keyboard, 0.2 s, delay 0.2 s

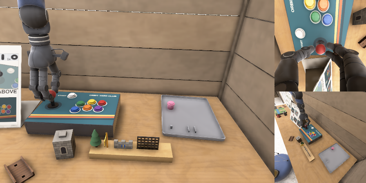R -310 327 596, 0 100 -1, -9 -1 -100, 36, tips 0 -30 176, 15 28 178, -15 29 178. Base. Camera 443, 1 47 88, 100 -3 0

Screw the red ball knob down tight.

> q21
